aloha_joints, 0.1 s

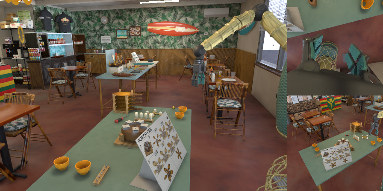R joints 138 12 40 103 -42 -56 54, 697 5 1155, -1 0 -100, 0 -100 0, 80. Torso joints 728. Base. Camera -15 1344 1491, 66 -70 -27, -73 -68 -2
[2.401, 0.217, 0.704, 1.805, -0.740, -0.977, 0.937, 0.71, 0.728, 0.000, 0.000, 0.000]

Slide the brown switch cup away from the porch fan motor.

[2.319, 0.143, 0.704, 1.731, -0.753, -0.930, 0.956, 0.71, 0.729, 0.000, 0.000, 0.000]
